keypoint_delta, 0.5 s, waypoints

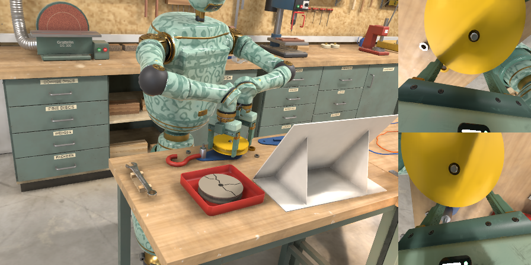R 133 581 1204, 0 100 -1, 83 -1 -56, 90. L 203 579 1308, 0 100 2, -82 -1 57, 89. Base. Camera 622, 3 40 92, 100 -8 0

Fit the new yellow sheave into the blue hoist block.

R501522504505499500497501505 L498520499502500491496499499 B500500500
